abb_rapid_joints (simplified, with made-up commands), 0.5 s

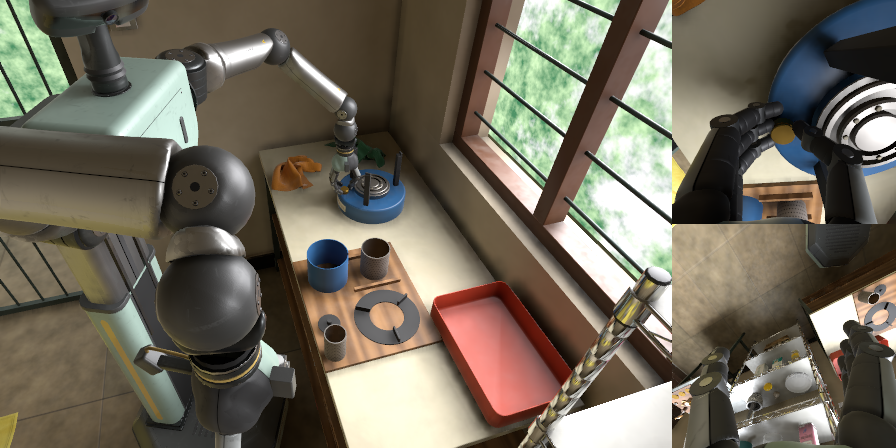R joints -7 139 4 93 -79 48 13, 433 -512 585, 0 0 -100, 0 100 0, 126, tips 0 -75 145, 23 74 147, 0 74 147, -23 74 147. L joints 80 70 -123 78 -47 6 -65, 430 564 87, 1 -1 -100, 97 24 0, 20, tips 0 19 144, 23 -10 144, 0 -19 146, -23 -16 146. Torso joints 869. Base. Camera 552 -708 1089, -9 73 -68, 99 12 1
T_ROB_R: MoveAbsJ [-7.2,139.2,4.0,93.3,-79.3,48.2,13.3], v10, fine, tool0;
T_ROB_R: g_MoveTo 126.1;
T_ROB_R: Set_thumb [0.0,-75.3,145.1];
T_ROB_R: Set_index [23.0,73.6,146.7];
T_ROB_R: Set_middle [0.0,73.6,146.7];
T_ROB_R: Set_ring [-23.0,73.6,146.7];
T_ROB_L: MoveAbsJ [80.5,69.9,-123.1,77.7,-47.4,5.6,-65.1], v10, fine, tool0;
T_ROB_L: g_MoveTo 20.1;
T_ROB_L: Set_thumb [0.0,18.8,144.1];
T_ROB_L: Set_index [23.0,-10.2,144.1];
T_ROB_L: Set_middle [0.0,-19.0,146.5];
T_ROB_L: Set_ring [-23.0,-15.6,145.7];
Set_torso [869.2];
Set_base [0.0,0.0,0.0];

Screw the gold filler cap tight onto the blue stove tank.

T_ROB_R: MoveAbsJ [-7.2,139.2,4.0,93.3,-79.3,48.2,13.2], v10, fine, tool0;
T_ROB_L: MoveAbsJ [80.0,70.0,-122.3,78.2,-48.0,4.6,-60.8], v10, fine, tool0;
T_ROB_L: g_MoveTo 22.0;
T_ROB_L: Set_thumb [0.0,19.9,144.2];
T_ROB_L: Set_index [23.0,-10.4,144.8];
T_ROB_L: Set_middle [0.0,-20.0,146.5];
T_ROB_L: Set_ring [-23.0,-16.6,145.7];
Set_base [0.0,0.1,0.0];
